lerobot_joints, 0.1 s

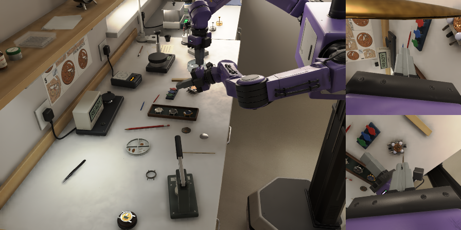R joints 117 21 65 85 88 95 66, 534 -68 1047, 0 0 -100, -63 -78 0, 2. L joints 83 22 75 101 -17 88 -21, 613 6 967, 92 -4 -39, -38 13 -92, 0. Torso joints 776. Base. Camera 446 1188 1674, 14 -80 -58, -99 -14 -4
{"right_j1.pos": 117.0, "right_j2.pos": 21.1, "right_j3.pos": 64.8, "right_j4.pos": 84.8, "right_j5.pos": 88.5, "right_j6.pos": 94.6, "right_j7.pos": 66.1, "right_grip.pos": 2, "left_j1.pos": 82.6, "left_j2.pos": 21.6, "left_j3.pos": 74.7, "left_j4.pos": 100.9, "left_j5.pos": -16.7, "left_j6.pos": 88.2, "left_j7.pos": -21.4, "left_grip.pos": 0, "t1.pos": 775.7, "forward.pos": 0.0, "left.pos": 0.0, "turn_left.pos": 0.0}

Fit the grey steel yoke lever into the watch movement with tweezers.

{"right_j1.pos": 116.8, "right_j2.pos": 21.1, "right_j3.pos": 64.5, "right_j4.pos": 84.0, "right_j5.pos": 88.5, "right_j6.pos": 94.7, "right_j7.pos": 55.9, "right_grip.pos": 0, "left_j1.pos": 82.2, "left_j2.pos": 20.9, "left_j3.pos": 75.0, "left_j4.pos": 99.3, "left_j5.pos": -16.2, "left_j6.pos": 86.8, "left_j7.pos": -21.2, "left_grip.pos": 0, "t1.pos": 775.7, "forward.pos": -0.1, "left.pos": 0.0, "turn_left.pos": 0.0}
